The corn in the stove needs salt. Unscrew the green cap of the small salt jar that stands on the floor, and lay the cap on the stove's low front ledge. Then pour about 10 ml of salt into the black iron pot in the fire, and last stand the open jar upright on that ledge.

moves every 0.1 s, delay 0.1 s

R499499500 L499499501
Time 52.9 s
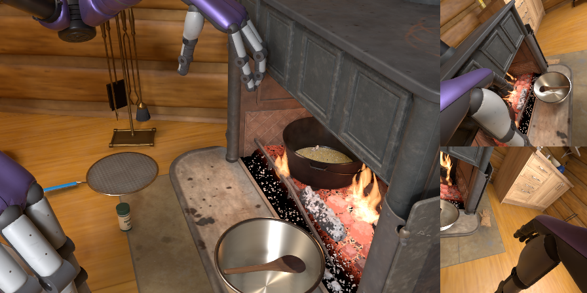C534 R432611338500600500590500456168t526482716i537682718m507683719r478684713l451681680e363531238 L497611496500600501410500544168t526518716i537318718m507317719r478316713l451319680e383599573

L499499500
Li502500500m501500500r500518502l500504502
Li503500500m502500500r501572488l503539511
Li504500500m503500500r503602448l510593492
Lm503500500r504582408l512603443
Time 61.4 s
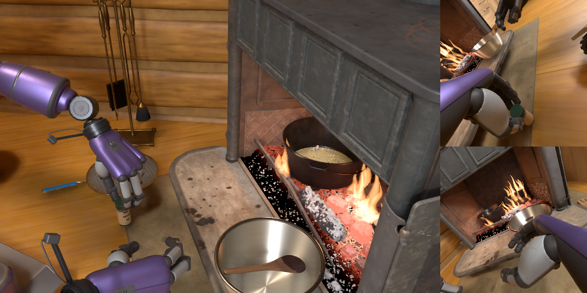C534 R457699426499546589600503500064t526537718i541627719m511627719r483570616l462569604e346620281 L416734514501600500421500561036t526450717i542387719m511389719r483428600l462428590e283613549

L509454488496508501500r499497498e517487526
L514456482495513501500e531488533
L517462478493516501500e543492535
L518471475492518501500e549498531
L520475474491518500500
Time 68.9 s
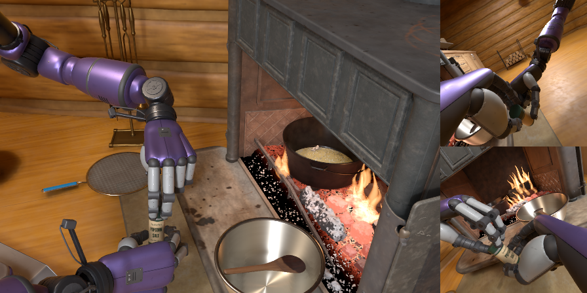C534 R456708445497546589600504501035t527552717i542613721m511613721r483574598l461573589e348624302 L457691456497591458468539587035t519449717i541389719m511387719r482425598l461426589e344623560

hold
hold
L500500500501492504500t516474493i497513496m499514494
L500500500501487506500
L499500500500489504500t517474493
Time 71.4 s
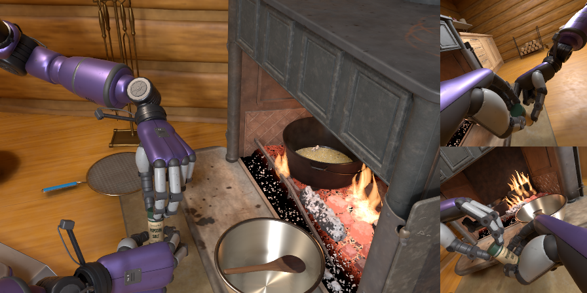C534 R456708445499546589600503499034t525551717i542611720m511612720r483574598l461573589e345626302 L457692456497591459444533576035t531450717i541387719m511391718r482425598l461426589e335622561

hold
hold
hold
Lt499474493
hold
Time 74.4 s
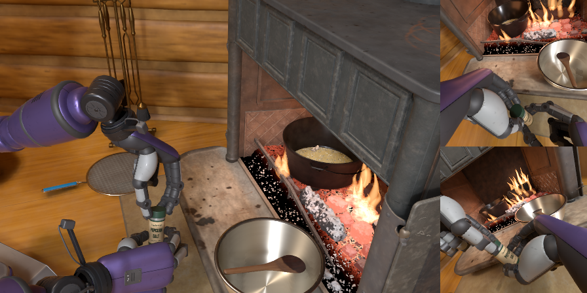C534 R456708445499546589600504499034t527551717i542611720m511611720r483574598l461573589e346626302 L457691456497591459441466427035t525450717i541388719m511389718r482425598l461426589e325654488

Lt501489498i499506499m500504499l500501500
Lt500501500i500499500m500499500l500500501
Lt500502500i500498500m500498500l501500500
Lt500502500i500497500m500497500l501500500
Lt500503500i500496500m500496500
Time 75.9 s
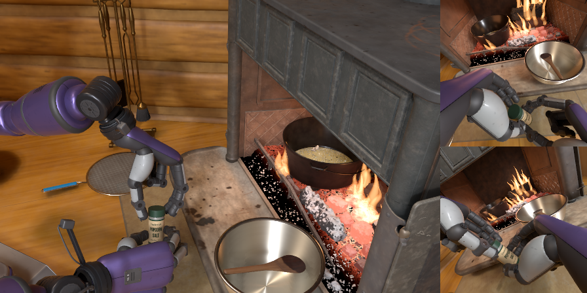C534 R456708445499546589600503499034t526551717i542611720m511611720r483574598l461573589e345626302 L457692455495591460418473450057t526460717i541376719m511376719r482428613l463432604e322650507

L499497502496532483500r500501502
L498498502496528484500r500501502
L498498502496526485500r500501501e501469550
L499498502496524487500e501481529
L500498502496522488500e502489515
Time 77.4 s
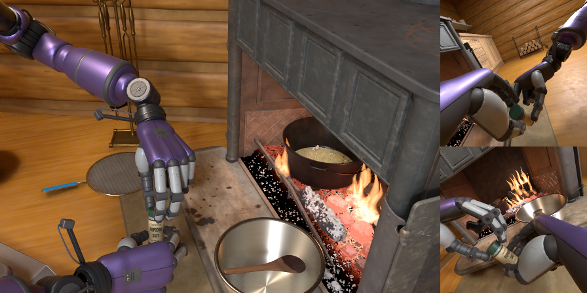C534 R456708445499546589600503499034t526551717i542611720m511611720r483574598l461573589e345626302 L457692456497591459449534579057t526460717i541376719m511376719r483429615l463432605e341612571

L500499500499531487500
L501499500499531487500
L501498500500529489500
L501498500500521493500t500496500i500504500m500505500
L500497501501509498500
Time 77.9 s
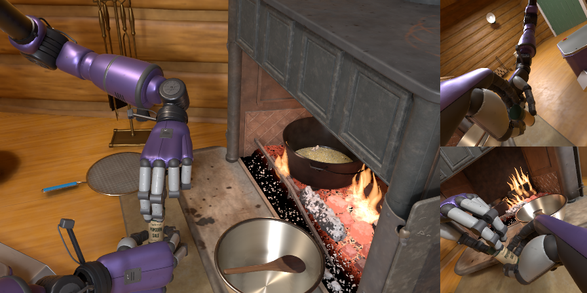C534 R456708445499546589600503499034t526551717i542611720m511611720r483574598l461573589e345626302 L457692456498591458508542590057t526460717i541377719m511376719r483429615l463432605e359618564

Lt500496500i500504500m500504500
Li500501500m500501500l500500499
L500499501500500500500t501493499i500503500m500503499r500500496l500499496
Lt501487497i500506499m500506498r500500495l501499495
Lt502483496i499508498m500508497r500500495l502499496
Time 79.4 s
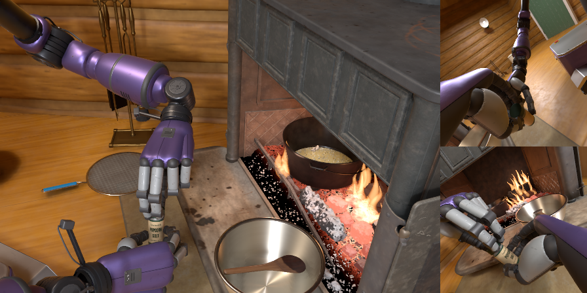C534 R456708445499546589600503499034t526551717i542611720m511611720r483574598l461573589e346626302 L457691456497591459511541590036t527448716i541385718m510387717r482427598l462427589e363617564

L499499500500478510500
L499499500501468514500
L499498500501466514500
L499498500500469511500
L499499500500472510500
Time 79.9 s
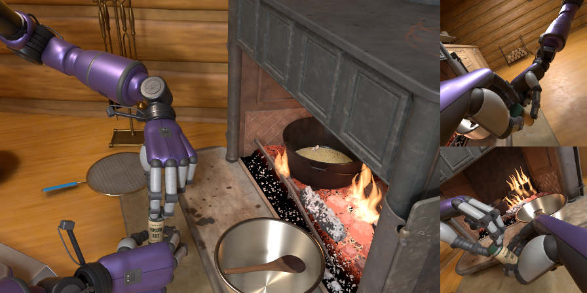C534 R456708445499546589600503499034t527551717i542611720m511611720r483574598l461573589e346626302 L457691456495591460457535583036t526448716i541385718m510387717r483425598l462427589e347615568

L499499499500474510500e471506493
L499498499500476509500e467520479
L499499499501476509500e468524473
L499499499501476509500
L500498498501476509500e471532458
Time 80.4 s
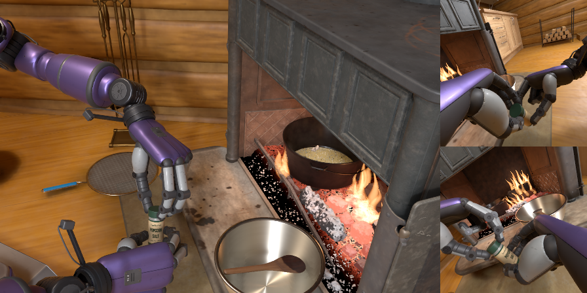C534 R456708445499546589600504499034t527551717i542611720m511611720r483574598l461573589e346626302 L457692456496591458417520552036t526448716i541385718m510387717r483425598l462427589e328619563

L500499499502475510500
L500499499502474511500
L500498498502474512500e488533444
L501499498502474512500
L501499498502472513500
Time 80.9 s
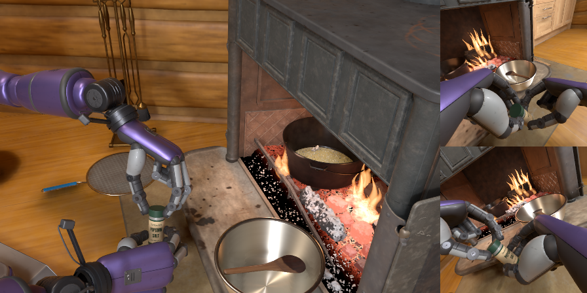C534 R456708445499546589600504499034t527551717i542611720m511611720r483574598l461573589e346626302 L457691456497591458400499504036t526448716i541385718m510387717r483425598l462427589e311636536

L500499498502470515500
L500499498503468516500
L501500498503466517500
L501499497503468517500e544522437
L501499496503474516500e551515472
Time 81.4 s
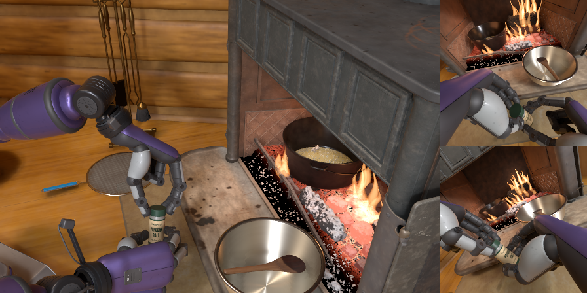C534 R456708445499546589600504499034t527551717i542611720m511611719r483574598l461573589e346626302 L457691457500590457422473444036t526448716i541385718m510387717r483425598l462427589e312650495

L501498498502482512500e547509500
L501494501e535504514
L501494502501501503500e524502515
L501496501e517501509
L501498500
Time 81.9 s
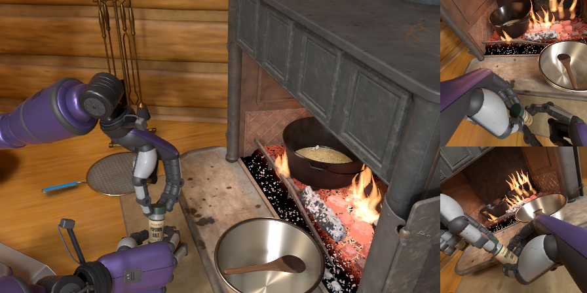C534 R456708445499546589600503499034t527551717i542611720m511611719r483574598l461573589e345626302 L457689457498591459441466427036t526448716i541385718m510387717r483425598l462427589e326654491

hold
hold
hold
hold
L500493503e511499512
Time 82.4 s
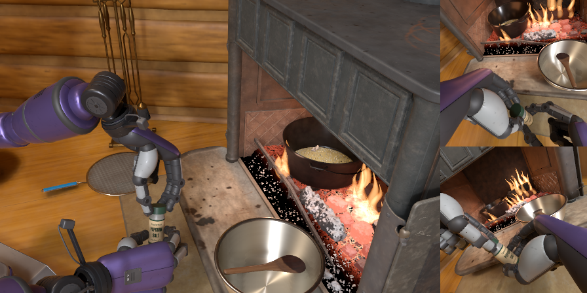C534 R456708445499546589600503499034t527551717i542611720m511611719r483574598l461573589e346626302 L457689457497591459440465428036t526448716i541385718m510387717r483425598l462427589e327654493

L502487507e518497529
L509487513502501499500e529494544
L517492519504503499500e535494541
L526498524506505499500e535496525
L533503526508506498500e532498510
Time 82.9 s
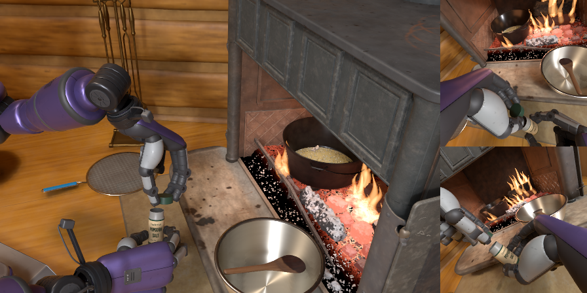C534 R456708445499546589600503499034t527551717i542611720m511611719r483574598l461573589e345626302 L463685464498593464438470427036t527448716i541385718m510387717r483425598l462427589e335652509

R500496499501500500500 L535510526510505498500
R501494498502501499500 L533516526511505497500
R501493497505503499500 L531522523510505496500
R499495498507504498500 L530526521510504496500
R499495497509505497500 L528530519510503496500
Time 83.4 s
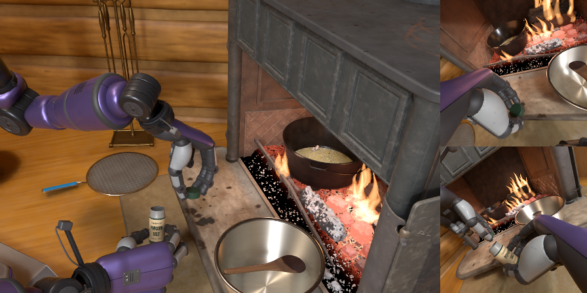C534 R457705444502542591600502497034t527551717i542611720m511611719r483574598l461573589e343628301 L481695478496598482430484431036t527448716i541385718m510387718r483425598l462427589e350649516

R500494495511506497500 L525533517509503495500e511497506
R501493494512507497500 L521536515508503495500e508497504
R501492495512507498500 L517539513507503496500e506499500
R501490495512507498500 L513537510505502496500e504501496
R502489495512507498500 L509533507504501496500e502502494
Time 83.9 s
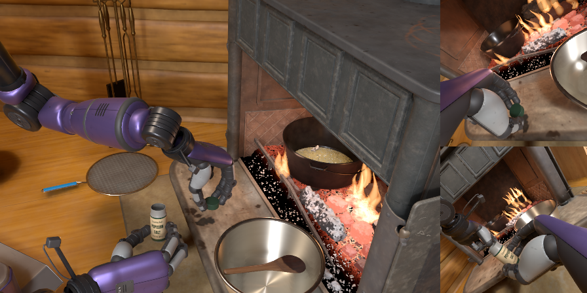C534 R459700442513525596599499487034t527551717i542611720m511611719r483574598l461573589e329639308 L494715488497600497425496434036t527448716i541385718m510387718r483425598l462427589e357647520

R502488495511507498500 L505528504e500502494
R502488495509506499500e494504514 L503524502
R502489495507504500500 L500519501
R503490495506503500500 L499515500
R502491497504502499500 L498510500
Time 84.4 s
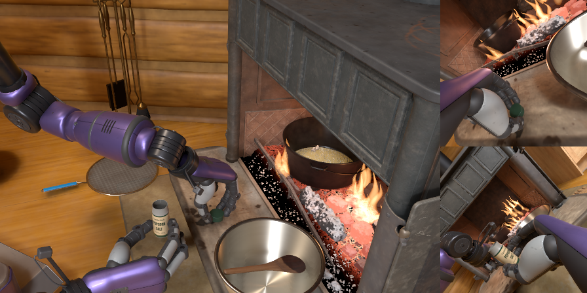C534 R461694438522509597597500478034t527551717i542611720m511611719r483574598l461573589e321643313 L496728490499600500425499434036t527448716i541385718m510387718r483425598l462427589e358648518

R501494499503501499500e507497502 L499507500
R500496500e508496501
Re506497502
hold
hold
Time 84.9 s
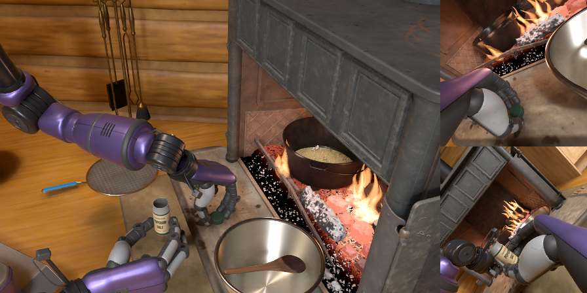C534 R462691437524505597597500476034t527551717i542611720m511611719r483574598l461573589e321643313 L497731490500600500425500434036t526448716i541385718m510387718r483425598l462427589e357648518

hold
Lt501489497i499506499m500505499
Lt500499500i500501500m500501500l500500501
Lt500502500i500499500m500499500l500500501
Lt500502500i500497500m500497500l501500500
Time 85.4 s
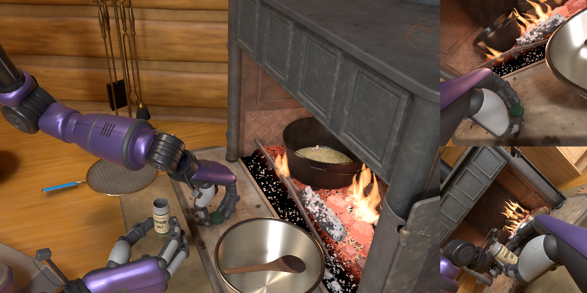C534 R462691438524505597597500476034t527551717i542611720m511611719r483574598l461573589e322643313 L497730490500600500425500434038t526449716i542384719m510386718r483425598l461427589e357648518

Lt500504500i500496500m500496500l501500500
Lt500510500i500491500m500492500r500501503l501501503
Lt500515501i500488500m500491500r499500506l500501506
Lt500515502i500488501m501493501r500502508l501502505
Lt500512502i500491501l502503509
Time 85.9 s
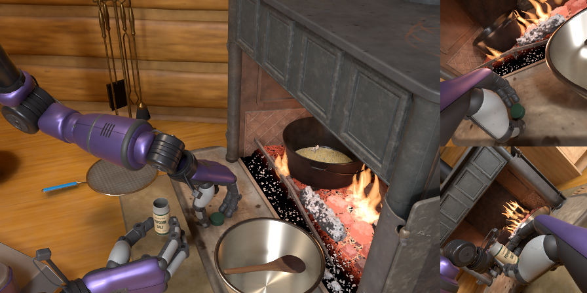C534 R462691438524505597597500476034t527551717i542611720m511611719r483574598l461573589e322643313 L497731490500600500425500434059t526460716i542373718m510375718r482425603l461428594e357648518

Lt500509502i500495501r501505507
L498498500r500503506l500499505
L497491500t500499500i500503500m500499500r500501507l501500504
L498480499t500495499i500505500l501501503
L500470499i500505500
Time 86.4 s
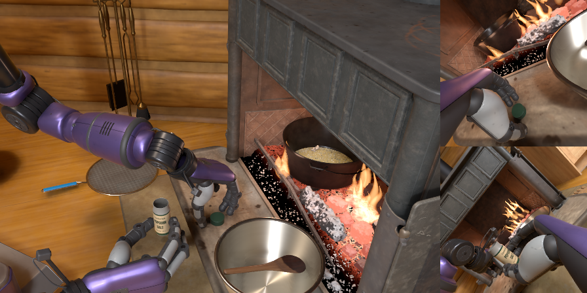C534 R462692438524505597597500476034t527551717i542611720m511611719r483574598l461573589e322643313 L496728490500600500425500434070t526467718i541368720m511373719r483430614l463431603e356648518

L497462499499501499500t500496500i500500499m500501500e503497506
L491455497495502497500t500494499i500501499m500503499r499500497l500500497e493495512
L484451494492502495500t500499500i500501500m500501500r499500500l501500500e481495514
L478453492490502493500t500502500i500502500m500499500r500500501l500500501e472496514
L473457489489502492500i500502501e465496513
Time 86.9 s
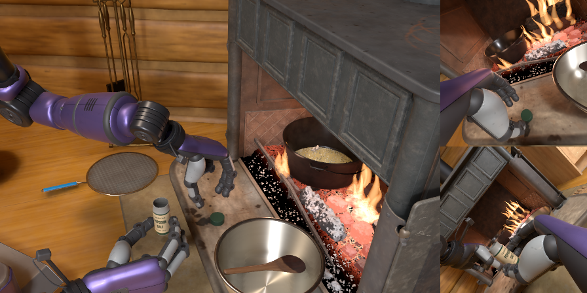C534 R462691438524505597597500476034t527551717i542611720m511611719r483574598l461573589e322643314 L492705487508599491423501436062t527461717i541372719m511374719r482430614l463432603e350646524

L469460487488503492500
L467462485488503491500
L464466484487503491500
L462470482485503491500
L462473481484503490500e443482504
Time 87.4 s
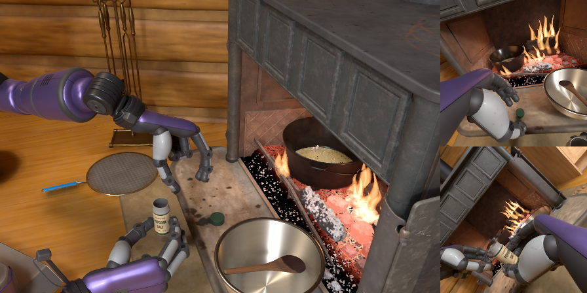C534 R462691438523505597597500477034t527551717i542611720m511611719r483574598l461573589e322643314 L475683478524592469420501440064t526463718i541373720m511373719r483429615l462432604e322641531

R499499500499501501500 L463477480484503490500e444479502
L465480479484503490500e446478498
L468485478484503490500e453475504
R499499500500500500500 L471490478484503490500e465471515
L477495480485503492500e479474520
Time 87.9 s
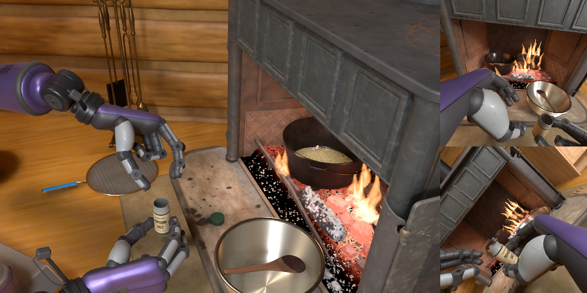C534 R462691438524506597597500476034t527551717i542611720m511611719r483574598l461573589e321643313 L458671465538574444417501445064t526464718i541373720m511373719r483429615l462432604e289628532

L485500484487502494500e491485513
L492503487489502495500
L497505491493502497500
L499503495496501499500
hold
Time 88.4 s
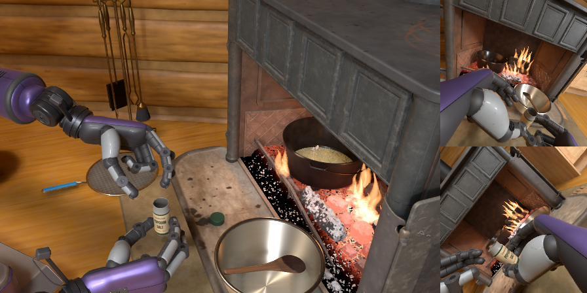C534 R462691437524505597597500476034t527551717i542611720m511611719r483574598l461573589e321643314 L453671456543558431415501448064t526464718i541373720m511373719r483429615l462432604e279619537

L499499500499500500500
hold
hold
L504504494t500498500i500502499
L508510487t500494499i500504499m500502499r500500497l501500498
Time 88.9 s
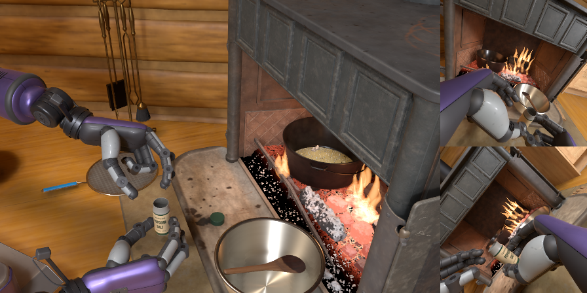C534 R462691437524505597597500476034t527551717i542611720m511611719r483574598l461573589e321643314 L453671456543557430415500448064t526464718i541374720m511373719r483429615l462432604e279619537

L512516480t500498500i500502500m500501500r499500500l501500500
L513519477t500496500i500502500m500502500r500500498l501500498
L512517478t500502501i500499501m500501501r500500502l500500501
L509513483
L506508488i500498500
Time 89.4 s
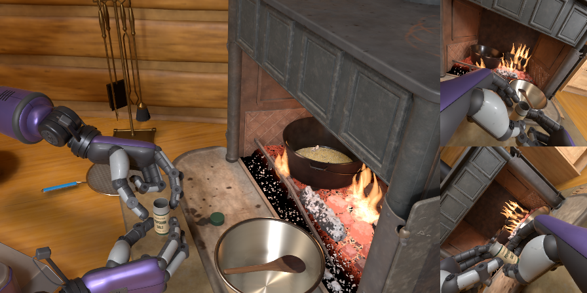C534 R462691437524506597597500476034t527551717i542611720m511611719r483574598l461573589e321643313 L460680445543557430414500448058t527460718i542376720m511375719r483430615l463432604e286629527

L504505493
L501503497
hold
hold
Lt500495500i500504500m500504500
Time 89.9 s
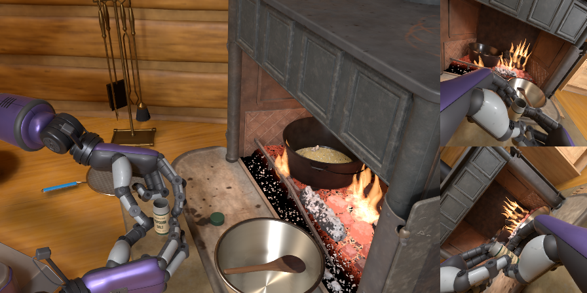C534 R462691437524505597597500476034t527551717i542611720m511611719r483574598l461573589e321643314 L461683442543557430415500448060t526461718i541375719m511375719r483430616l462432604e287632522

Lt500487500i500512500m500512500
L500499500t500487500i500512500m500512500
Lt500488500i500512500m500513500
Lt500500499i500500499m500501499
Lt501491497i499502499m500505497r500500496l501500497
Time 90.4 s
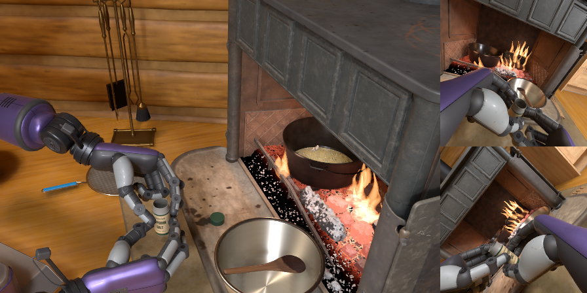C534 R462691437524506597597500476034t527550717i542611720m511611719r483574598l461573589e321643313 L462683442543557430415500448036t527449719i542389720m511386721r483430616l462432604e288633522

Lt502480493i498506497m499509495r500500495l501499495
Lt502476493i498510497m499512495r500500495
Lm499513495r500500495l501499496
Lt502477493i499511497m500515495r500499495l501499496
Lr500499495l501499496
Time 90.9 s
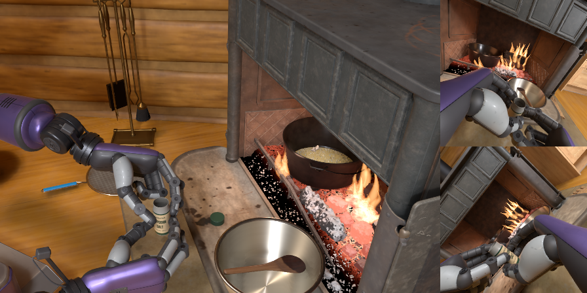C534 R462691438524506597597500476034t527550717i542611720m511611719r483574598l461573589e321643313 L462683442543557430415500448033t527446717i541389718m511386719r483430608l463430598e287633522

Lr500499495l500499496
Lt501476493r499499495l500499496
hold
Lr499498496l500499496
L499498501
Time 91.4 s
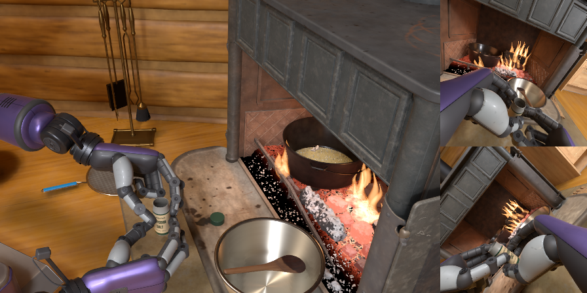C534 R462691437524506597597500476034t527550717i542611720m511611719r483574598l461573589e321643313 L462683442543557430415500448033t527446717i541389718m512386719r483428601l462428592e288633522

hold
L499498501r500497498l500499499
hold
hold
hold
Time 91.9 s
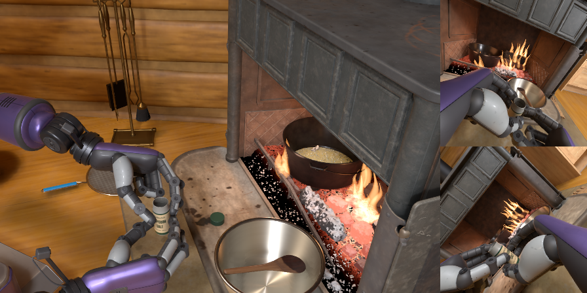C534 R462691438524505597597500476034t527550717i542611720m511611719r483574598l461573589e321643313 L462682442543557430415500448033t527446717i541389718m512386719r483425598l461427589e287632522

hold
hold
Rt502529492i497485495r499501500
Rt501519495i498492497m500493496r499499503l501499503
Rt500501499i499506499m500507499r500498506l502496508
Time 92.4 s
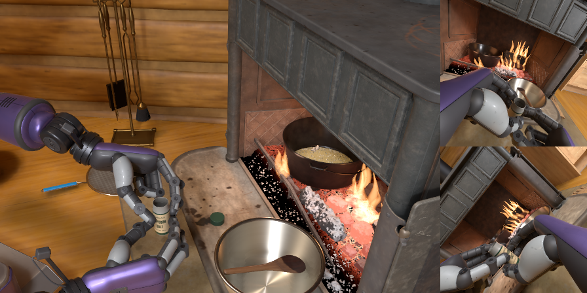C534 R462691438524505597597500476034t527550717i542611720m511610719r482575598l461573589e321643313 L462682442543557430415500448033t527446717i541389718m512386719r483425598l461427589e287632522

Rt500488500i500515500m500513500r500496513l502496512
Rt500485501m500515501r500498508l501498507
Rt500487501i500510500m500511501
Rt500496500m500504500r500500504l500500503
hold
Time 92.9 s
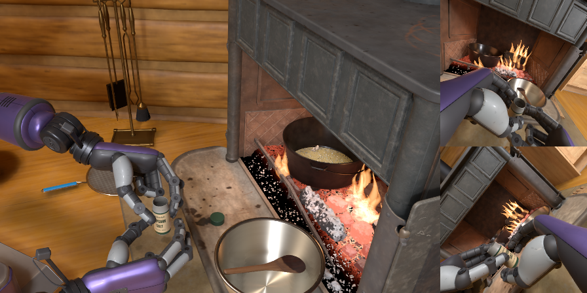C534 R462691437524505597597500476065t526536718i541626719m511628720r483571610l462569600e321643313 L461682442543557430415500448033t527446717i541389718m512386719r483425598l461427589e287632522

R499499499r500500504l501500503
R497500491r500500503l501499502e507497491
R494500481e506496479
R492501469e505495467
R490500462501499499500 L500499501
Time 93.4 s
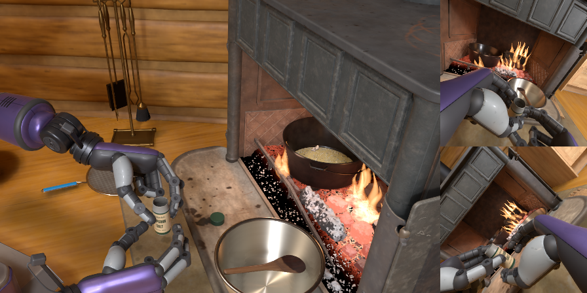C534 R460692432525506597597500475065t526536718i541627719m511627719r483571616l463568605e320643309 L461682442543557430415500448033t527446717i541389718m512386719r483425598l461427589e287632522

R489501457 L502498504501500499500
R488500459 L505497509503500497500
R490498466 L509496515504500496500e509503504
R492498474 L512495519505500495500e510503505
R495498482 L514493524506499493500e510504504
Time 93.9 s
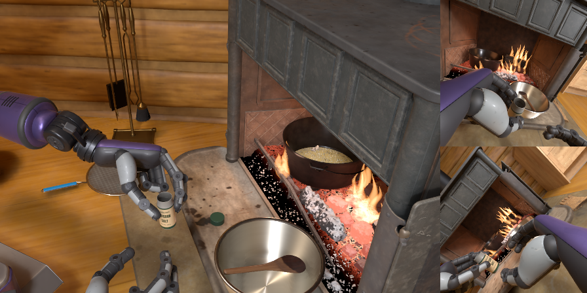C534 R455692410525506597597500475065t526536718i541627719m511627719r483571616l463568605e315643288 L465681447545558433415507448033t527446717i541389718m512386719r483425598l461427589e288632523

R496499488 L517492530507499492500e509504502
L520493536509499492500e510505500
L523490539509498491500e511506499
L523490541510497491500e511507497
L523491542510497491500e511508494
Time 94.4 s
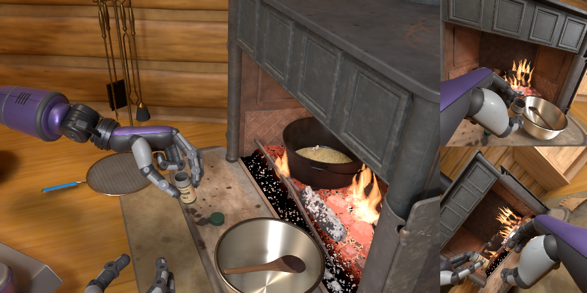C534 R454692406524505597597500476065t526536718i541627719m511627719r483571616l463568605e314641283 L476677466555561442418527450033t527446717i541389718m512386719r483425598l461427589e291632528

L523491542511497491500e511510491
L523491542511496491500e512512488
L523491541511495491500e513514485
L524491540512495492500e515516482
L525492539513495492500e518518479
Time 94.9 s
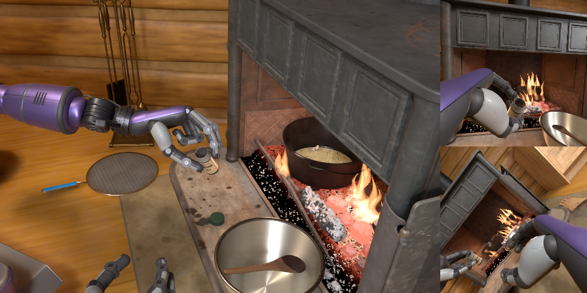C534 R454692406524505597597500476065t526536718i541627719m511627719r483571616l463568605e314641283 L490673490567561457426550456033t527447717i541389718m512386719r483425598l461427589e297634529

L525492539513495491500
L526493537514494491500t501477493m499515494
L527493535514494492500
L528494530515493493500
L526495525515493493500
